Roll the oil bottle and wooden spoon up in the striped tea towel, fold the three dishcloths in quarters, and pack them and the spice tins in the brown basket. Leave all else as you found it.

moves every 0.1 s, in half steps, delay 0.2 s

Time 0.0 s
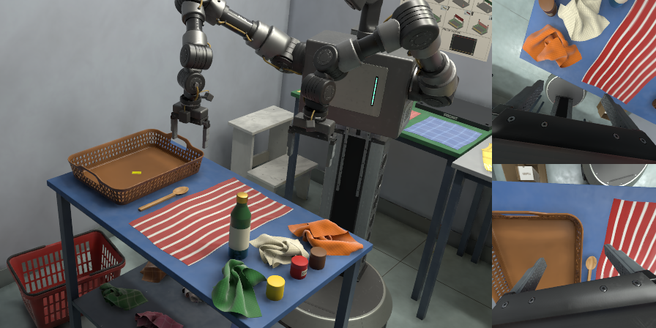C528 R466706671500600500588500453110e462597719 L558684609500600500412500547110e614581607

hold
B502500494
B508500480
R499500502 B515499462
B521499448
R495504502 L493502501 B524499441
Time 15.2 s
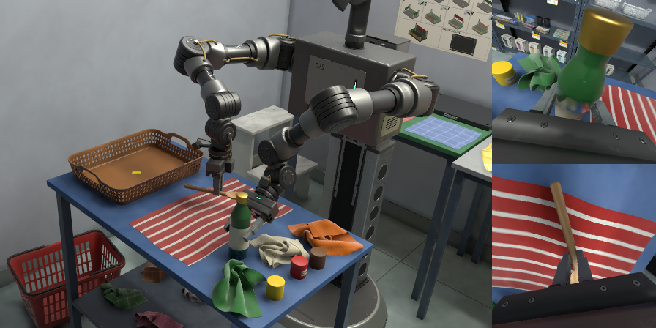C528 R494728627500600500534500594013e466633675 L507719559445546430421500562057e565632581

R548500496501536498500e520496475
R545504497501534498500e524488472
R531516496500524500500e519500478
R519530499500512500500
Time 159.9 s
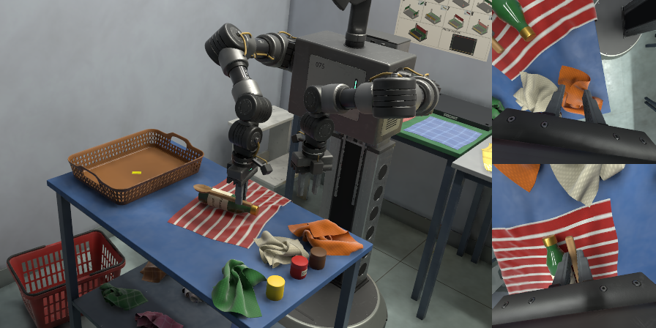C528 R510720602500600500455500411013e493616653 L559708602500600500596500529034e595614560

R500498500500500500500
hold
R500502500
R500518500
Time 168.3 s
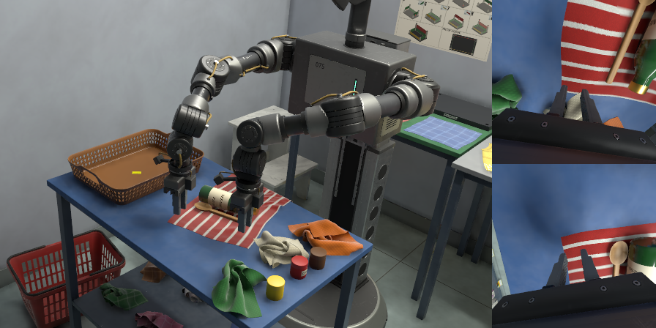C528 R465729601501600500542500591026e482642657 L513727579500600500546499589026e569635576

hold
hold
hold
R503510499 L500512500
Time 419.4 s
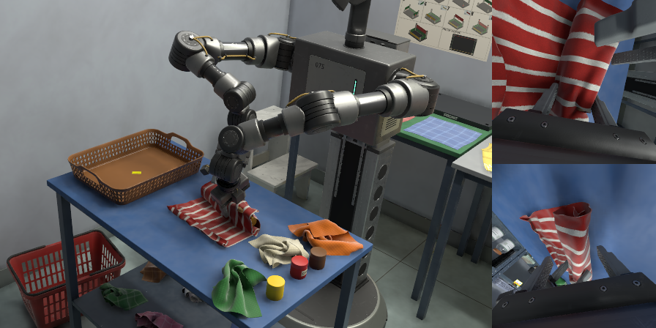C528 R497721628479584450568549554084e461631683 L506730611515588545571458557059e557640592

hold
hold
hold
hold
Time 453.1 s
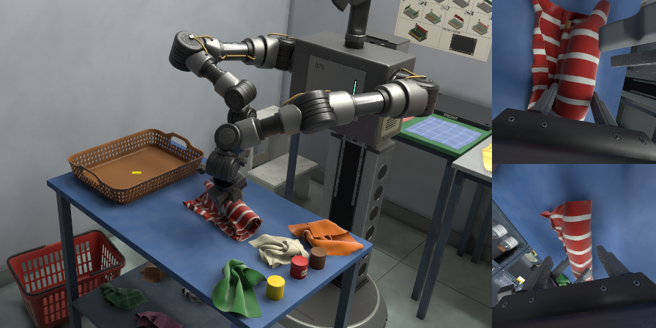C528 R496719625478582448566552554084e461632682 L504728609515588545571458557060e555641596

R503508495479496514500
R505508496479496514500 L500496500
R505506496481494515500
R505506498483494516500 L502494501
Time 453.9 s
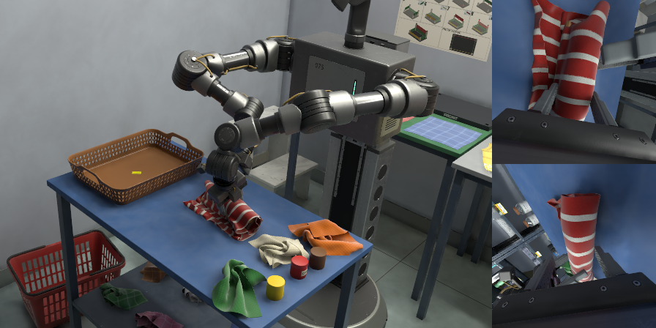C528 R498722624468560426550576541076e465645676 L504728609515588545571458557060e555641595

hold
hold
hold
hold
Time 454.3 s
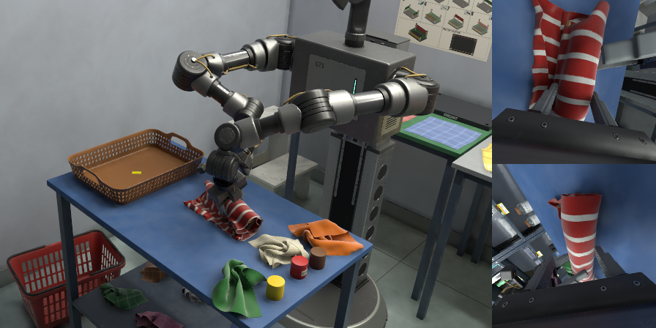C528 R498722624468560426550577540076e464645677 L504728609515588546571458557060e555640596

hold
hold
hold
hold
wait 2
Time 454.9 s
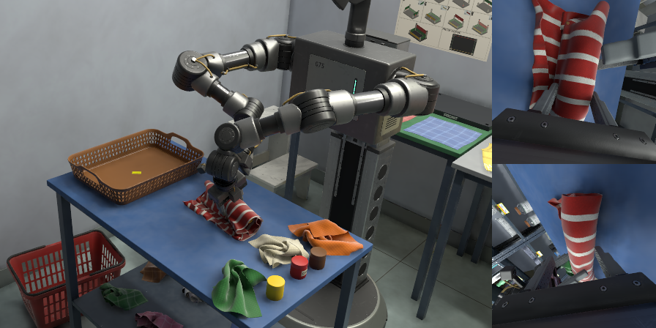C528 R498722624468560427550577540076e464645677 L504728609515588546571458557060e555640596

hold
hold
R501506498505504491497
R500512496509508482500
R501514494511508479500 L500498500501500498500
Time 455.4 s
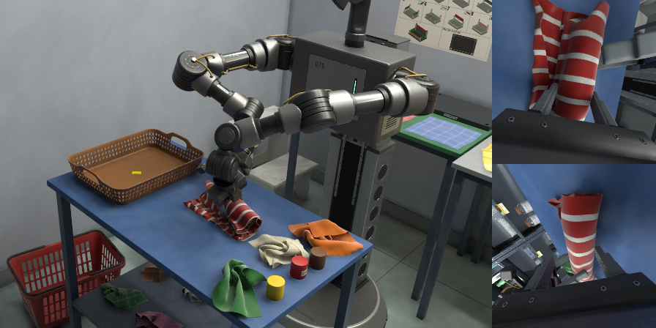C528 R498722624468560427550577540076e464645677 L504728609515588546571458557060e555640596

R503514495513508480500
R506512494513508480500
R504512493510508481500
R502506496507506488500
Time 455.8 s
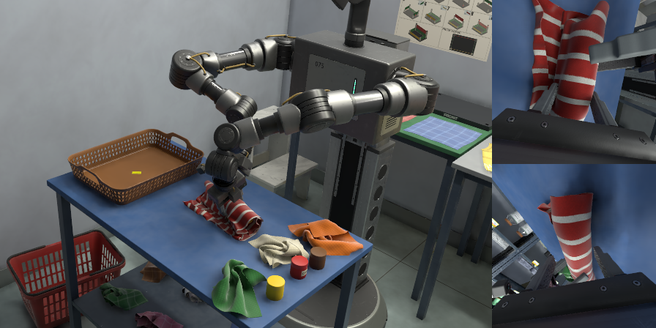C528 R498725622472570434563565542073e461646683 L504728609516587546570457557060e554641596

hold
R500500500
hold
hold
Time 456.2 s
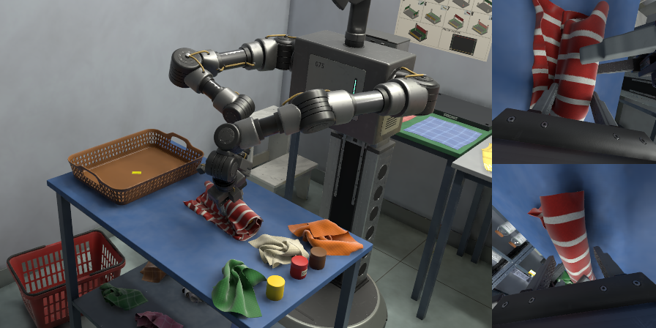C528 R498726621476575439570557543073e460645684 L504728609516587546570457557060e554641596

hold
R498502499
R496506498
R496508495
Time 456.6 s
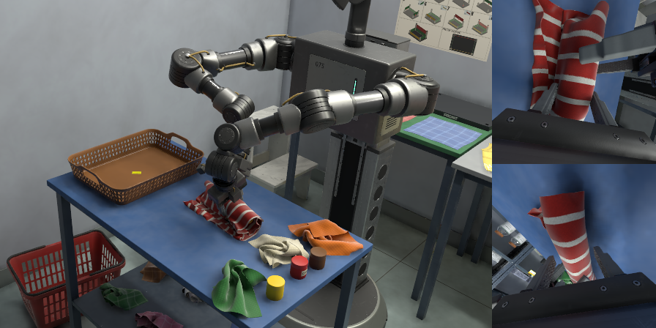C528 R498727621476575439570557543073e460645684 L504728609516587546570457557060e554641596

R496508495
R496508495
R496508495
R496508495
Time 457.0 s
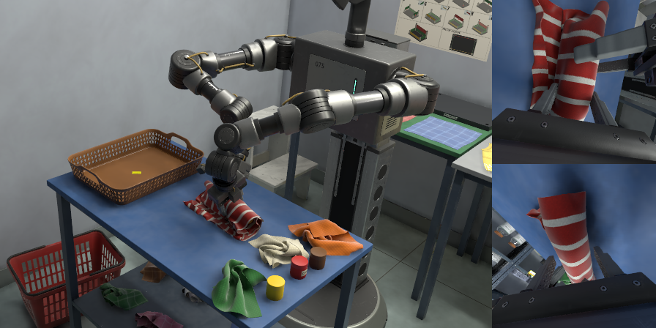C528 R497728620476575439570557543073e459647685 L504728609516587546570457557060e554641596

R495508497
R496506498
hold
hold
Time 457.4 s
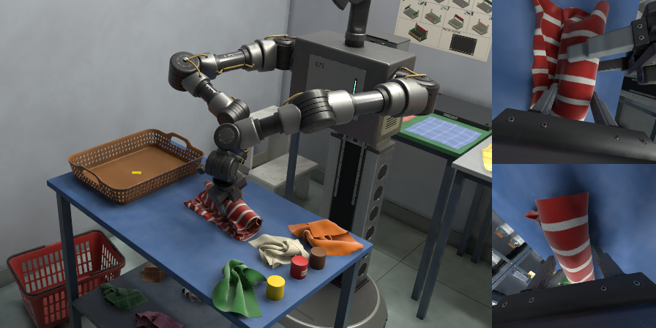C528 R496730619476575439570557543073e459649687 L504728609516587546570457557060e554641596

hold
R500500500
R500500500500498500460
R500500500500498500460
R502500501500500500460
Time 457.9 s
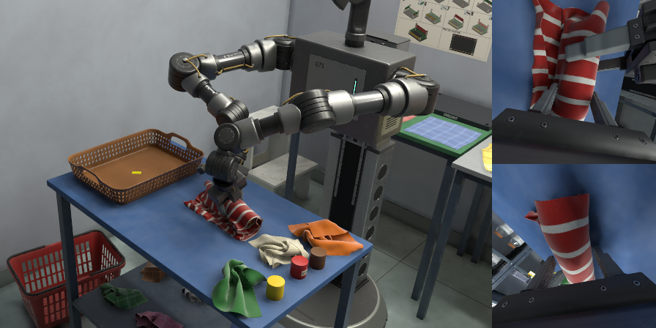C528 R496731619476575439570557543073e459650688 L504728609516587546570457557060e554641596

R500498500500502500490
R500498500500500500490
R500498500500500500490
hold
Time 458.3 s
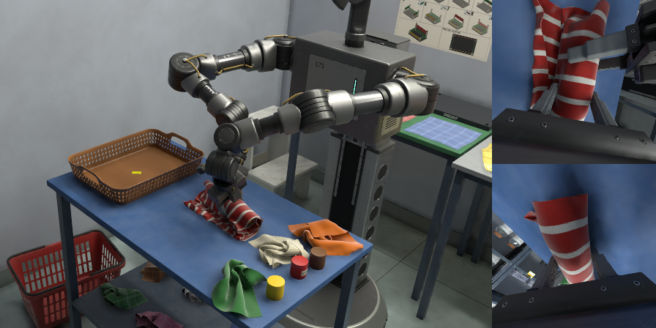C528 R496731619476576439570557543059e458650688 L504728609516587546570457557060e554641596

hold
hold
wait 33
L502498501499502502510
L499498502
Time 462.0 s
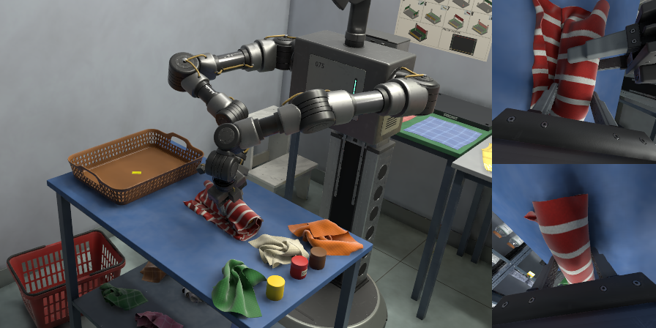C528 R496731619477576439570557543059e458650688 L504728609516587546570457557060e554641596

L499496502
L498494499499500502500
L497486496494500508500
L497478494488500514500
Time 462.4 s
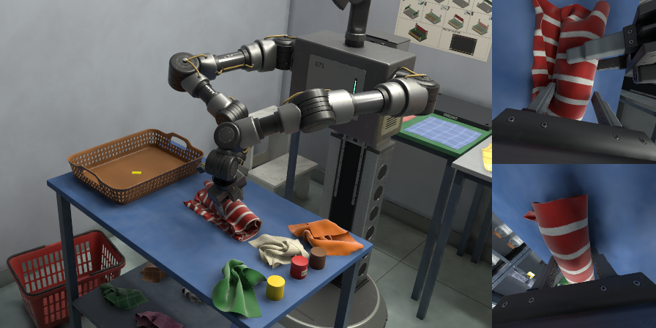C528 R496731619476576439570557544060e458650688 L504727609516588545571458557070e554640596

L497466494485500519500
L497456494484500521500
L506446485483500523500e547442446
L513446480484500521500e550440450
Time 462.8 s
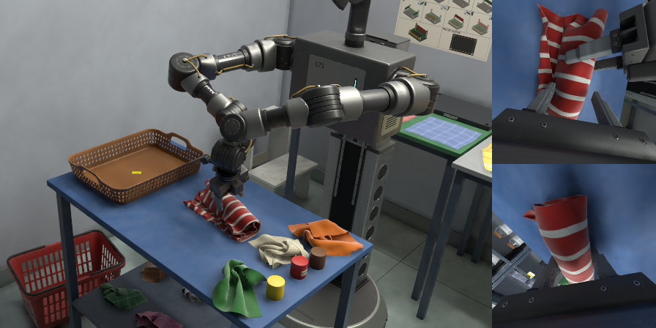C528 R495731619476576439570557544060e458650688 L502722608505593537575472560070e559634589

L512464486491500513500
hold
L502500501
hold
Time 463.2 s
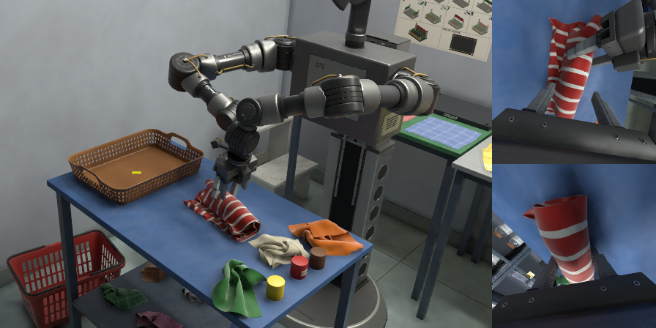C528 R496731619476576439570557544060e458650688 L504713605494596528578487562070e568623579

hold
hold
L503500499
L503502499
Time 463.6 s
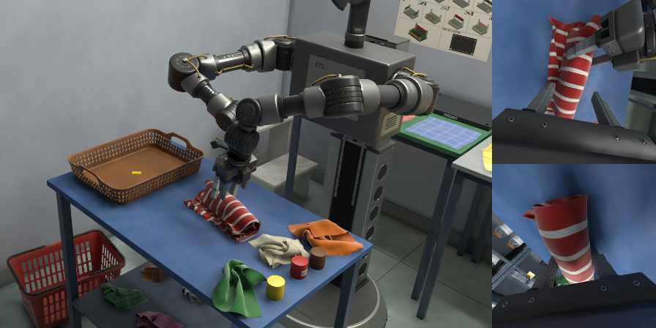C528 R495731619476576439570557544060e459650688 L504713605494596529578486562070e568623579

hold
hold
hold
R506490510505498491500 L517494486496498498471
R510484519511494483500 L530488470495496497500
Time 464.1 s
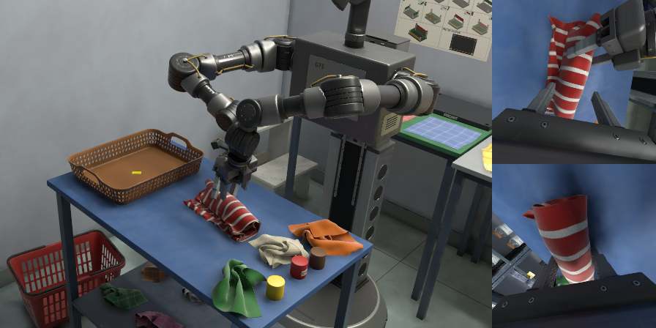C528 R495731619476576439570557544060e459650688 L505713605494596529578486562070e568623579

R510482524516494479500e486464526 L538486464494496499500
R509484525516494479500e488462527 L540486464494498499500
R509486525516494479500e488472530 L540486463494498499500
R509486525516494479500 L540488463492498498500
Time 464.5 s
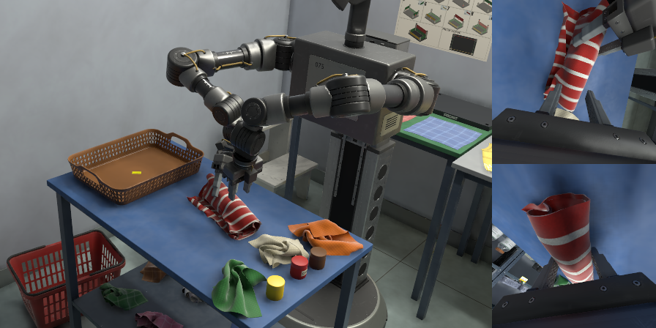C528 R497729622486582445574546550060e457645691 L510712600495597526576487564040e573621575

R507490524518494480500 L539490466493498496500
R508494523518492480500 L539488466495498497500
R507498524516492479500 L540488464494496499500
R507498524516494479500 L540488463494496499500
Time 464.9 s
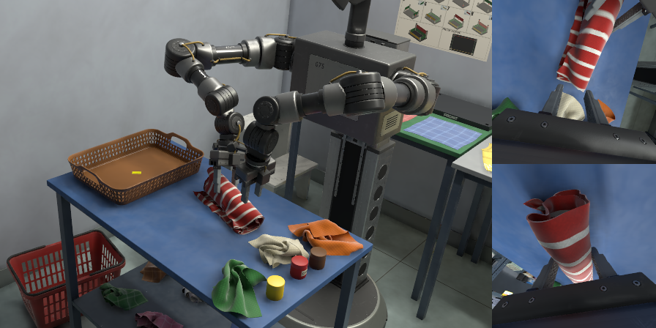C528 R499727628502590456577527558059e454640697 L518709592496598520575490565041e579617570

R507498524518494480500 L540486464494498499500
R508498523519494481500 L539488466495498497500
R510498524519494481500 L540488464493498496500e531478489
R508496523518494480500 L540488464492498498500e530476491
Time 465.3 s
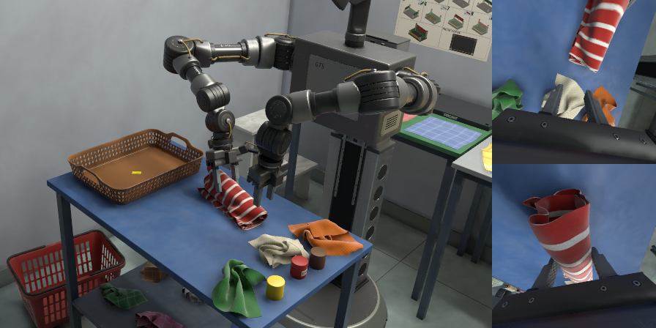C528 R500727633518593469576506564059e453640701 L526706584496599516573492568041e587613565

R507496524518494480500 L540488464494498499500
R507498524518494480500 L540486464495496497500
R510500524519494481500 L540488464495496497500
R508498523519494481500 L540488464494498499500
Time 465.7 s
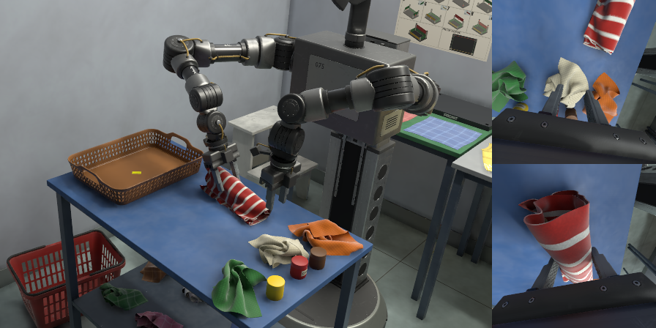C528 R502727638534593483573486567060e453639701 L535704576497599511572495569041e594609562

R507498524519494481500 L540488464492498498500
R507498524518494483500e503498486 L539488466492498498500
R509500525518494483500 L539486466495498497500
R507502524521494482500 L540488464495498497500
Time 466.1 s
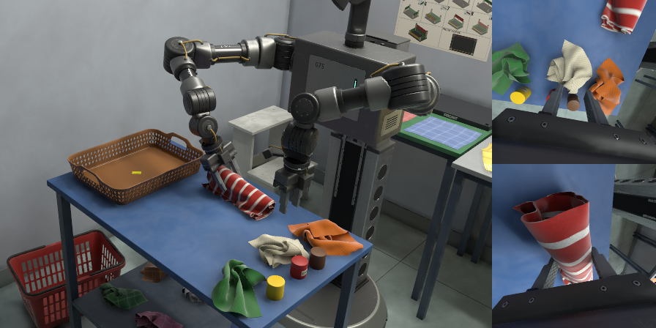C528 R504727643547588498566466567060e453641699 L543701568498600506570497571041e602607559

R507504524521494482500 L540488464494496499500e531484496
R508502523521494482500 L536488467494498499500
R509502525521494482500 L523492478
R508502523518496483500 L508496493498500499500
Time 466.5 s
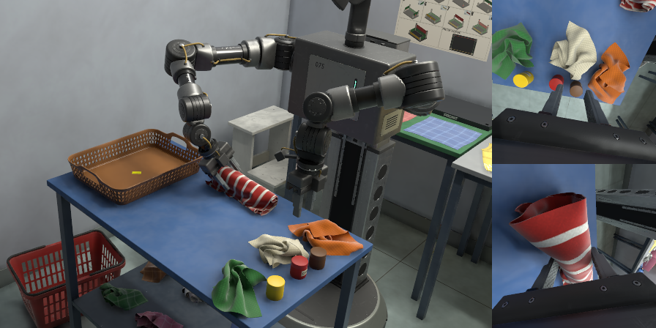C528 R505727648559580513557448563060e455642695 L552699560499600502569499572041e609604558

R504502514512498491500
R501500507505498496500 L499500502
hold
hold
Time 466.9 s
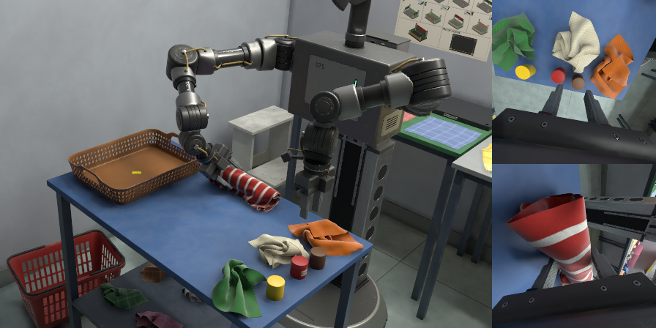C528 R507728652567571524549434557060e457644691 L555698558500600500569500573041e612602558

hold
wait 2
L497498501
hold
hold
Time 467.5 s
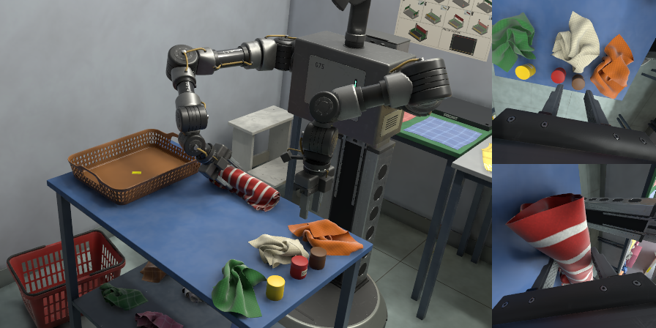C528 R507728653567570525548434557060e457644691 L555698558500600500569500573041e611603558

hold
R500500500502500501510
R500500500502500501508
R502500501500500500500
hold
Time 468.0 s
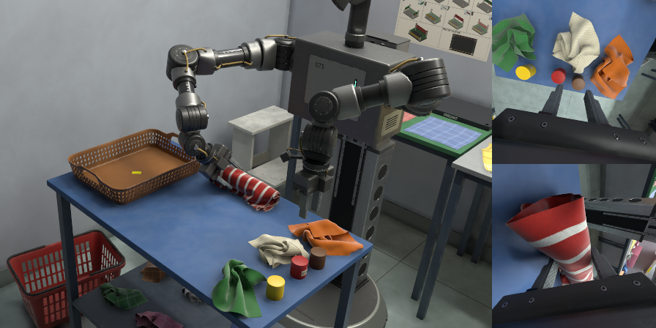C528 R507728652566570525549434557060e457644690 L554698558500600500569500573041e611603558

hold
hold
hold
hold
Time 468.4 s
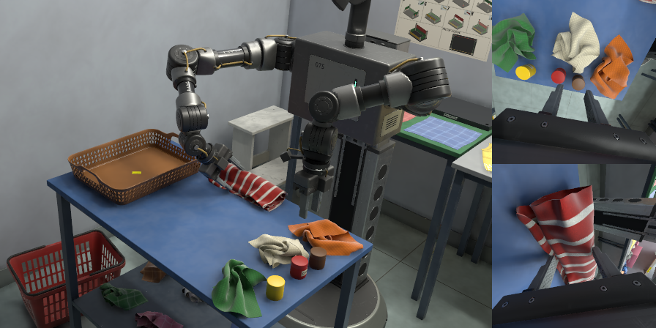C528 R507728653567570525549434557068e457645690 L554698558500600500569500573041e611603558

hold
hold
L487506536503498504540
L475510573506498506540
L469510588507498508540
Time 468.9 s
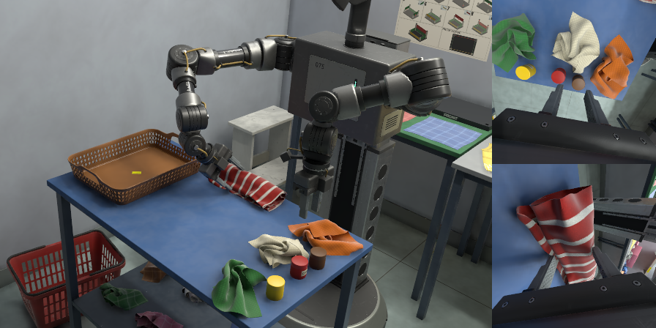C528 R507728653567570525549434557068e457645690 L554698559500600500568500573041e611603558

L468510589507498508540
L470510590507498508540e470506509
L470510586507498508529e467506512
L470510586508498506500e465510511
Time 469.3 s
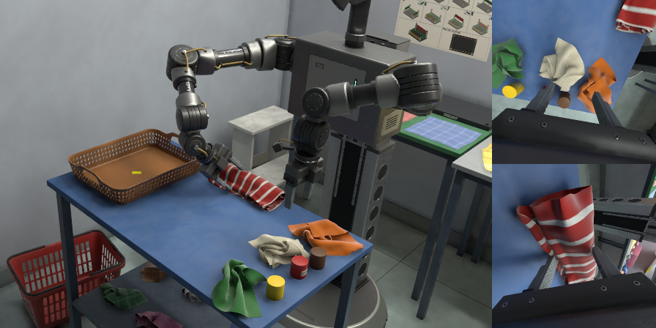C528 R507728653567570525549434557068e457645690 L547700577494600505567501574079e607605558

L471510589510498507500e462514511
L470510586509498509500e461514513
L470510586507498508500
L470510586507498508500
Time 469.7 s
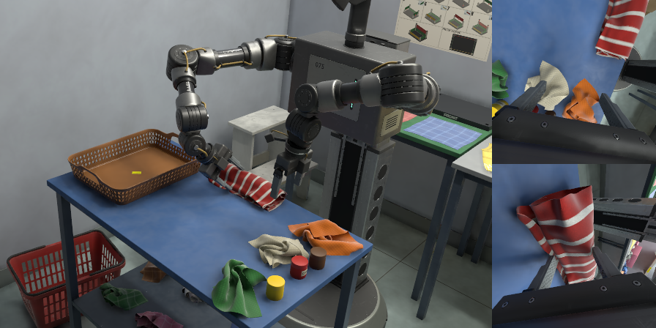C528 R507728653567570525549434557068e457644690 L541702597488599510566500575101e599607561

L468510589509498509500
L471510589509498509500
L471512584508498506500e449514532
L471516571504500505500
